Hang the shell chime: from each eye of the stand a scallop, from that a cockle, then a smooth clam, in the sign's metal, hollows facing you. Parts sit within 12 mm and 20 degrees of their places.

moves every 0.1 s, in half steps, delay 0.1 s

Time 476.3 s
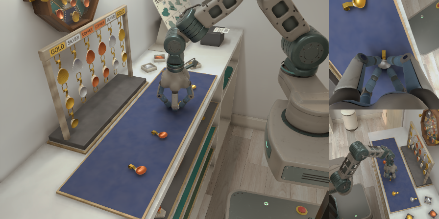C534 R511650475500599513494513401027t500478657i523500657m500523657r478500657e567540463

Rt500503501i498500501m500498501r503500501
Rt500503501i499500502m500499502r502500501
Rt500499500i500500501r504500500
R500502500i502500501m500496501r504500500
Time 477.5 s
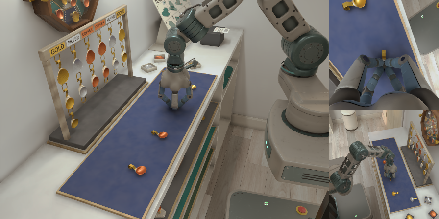C534 R511650475499599513494513401012t500485656i515500656m500516656r485500656e567540463

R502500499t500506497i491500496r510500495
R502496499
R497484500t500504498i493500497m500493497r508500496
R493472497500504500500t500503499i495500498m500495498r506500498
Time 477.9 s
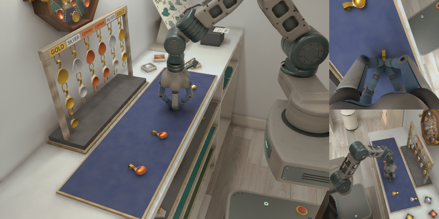C534 R511649475499599513494513401012t500485656i515500656m500516656r485500656e567540463

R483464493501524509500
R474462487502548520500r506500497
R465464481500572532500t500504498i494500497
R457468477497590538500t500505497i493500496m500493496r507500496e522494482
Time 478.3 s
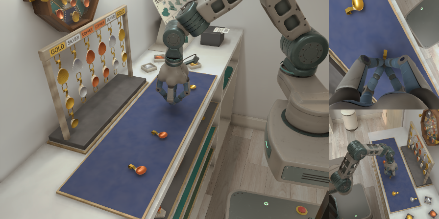C534 R507643474495599514476513404012t500484657i515500656m500516656r486500656e570537461

R453474474494596543500t500506497i492500496m500492496r508500496e517504479
R451480476489596547500m500491496r509500495
R451484476482596547500
R451488476477594548500
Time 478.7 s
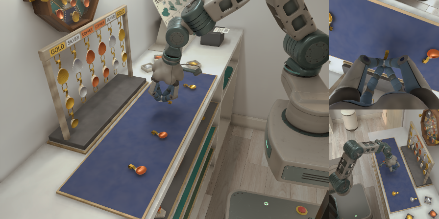C534 R497637469476595520420492441012t500484656i515500656m500516656r486500656e573537457

R451490476474592550500
R451490476469590551500
R450492477463586552500e500520478
R450496477460584555500
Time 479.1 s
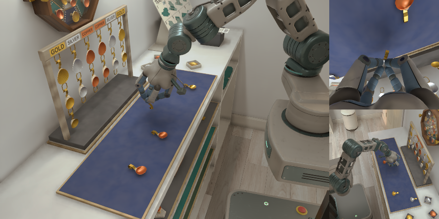C534 R484634462456586525414452516012t500484656i515500656m500516656r486500656e573540452

R450496477456582555500
R447498476451578556500
R448500478447574557500
R449502479444572559500
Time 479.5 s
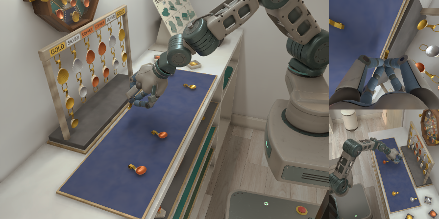C534 R474633458441576528456441568012t500484656i515500656m500516656r486500656e571544448

R448502478441568558500
R448504478438564561500e470534475
R447506481433560561500e458534475
R446510482430554561500e456544475
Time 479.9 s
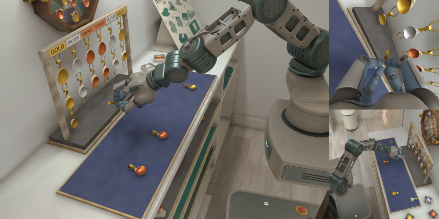C534 R462633453425559532525481595012t500484656i515500656m500516656r486500656e563553441

R446512486428550560500
R448514488428546560500
R455514492438536551500
R467514494453524540500
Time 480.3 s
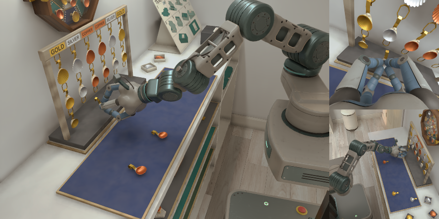C534 R450635450416542533551545573012t500484656i515500656m500516656r486500656e556565437

R476512500469514526500
R484512501485508513500
R491506504t500505498i494500497m500493497r507500497
R498504501498500501500t500504498i496500497m500495497r505500497
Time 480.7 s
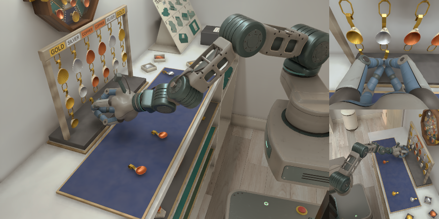C534 R445637450413535534549566557012t500484656i515500656m500516656r486500656e554571436

R500500500
Ri496500498
Rm500495498
hold
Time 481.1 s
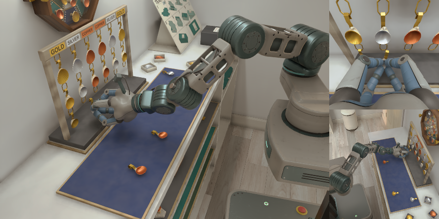C534 R445637450413535534548567557013t500484656i515500655m500516656r486500656e554571436

hold
R496498501508496497500
R494496502515492494500
R492494503517492493500
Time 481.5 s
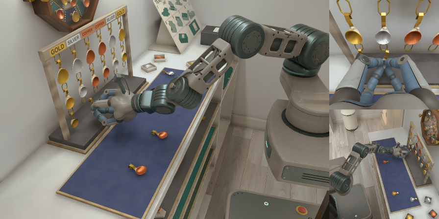C534 R445637450412535534548565559013t500484656i515500656m500516656r486500656e554571437

R492494503516492491500
R491496501516490491500
R492498503515490494500
R489498505509494496500
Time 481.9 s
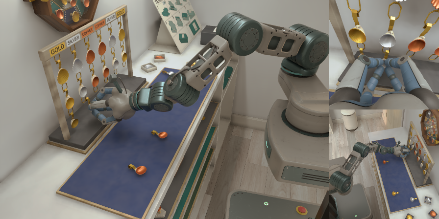C534 R443636450412536532547553571013t500484656i515500656m500516656r486500656e552569438

R485502506
R485504506
R488508504
R494510502
